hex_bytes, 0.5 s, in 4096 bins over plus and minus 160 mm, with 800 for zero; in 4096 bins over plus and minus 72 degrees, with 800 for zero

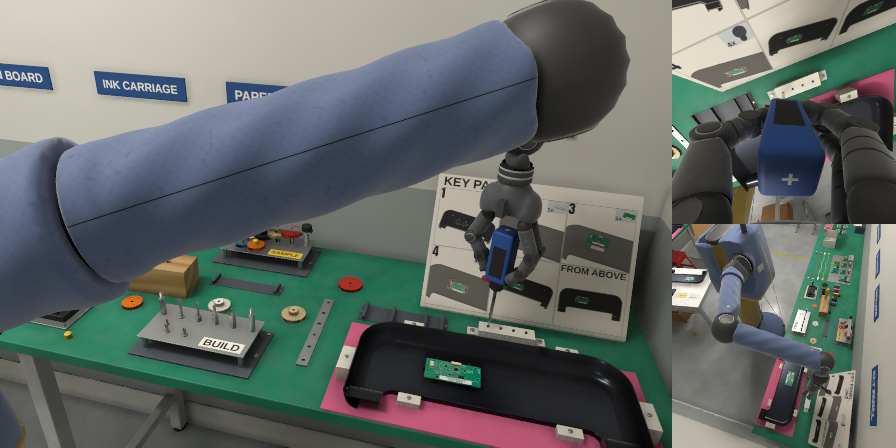R 330 516 850, 1 100 -2, 78 -2 -63, 36, tips 0 -28 176, 15 30 178, -15 30 178. Base. Camera 680, 1 45 89, 100 -2 0

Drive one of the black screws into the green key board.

7FC7FB828800800800DD2800800800800800800800800800800800800
